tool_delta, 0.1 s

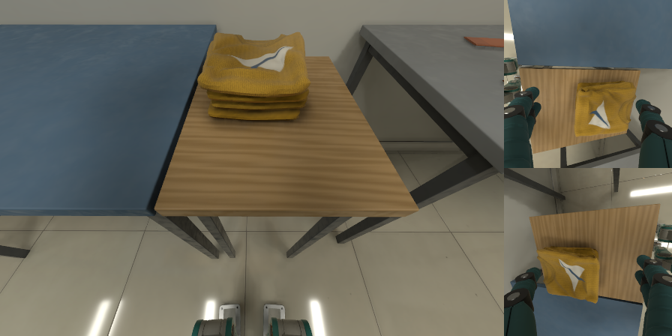R 137 -15 245, -1 96 28, -1 28 -96, 126, tips 0 -75 145, 12 74 146, -12 74 146. L -128 -14 252, -1 96 28, 0 -28 96, 126, tips 0 76 145, 12 -74 147, -12 -74 147. Base. Head 0 55. Camera 229, 0 82 57, 100 0 0

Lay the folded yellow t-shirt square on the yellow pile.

R513500492497501500500t500500500i500500500 L514500492503500500500t500501500i500500500m500500500
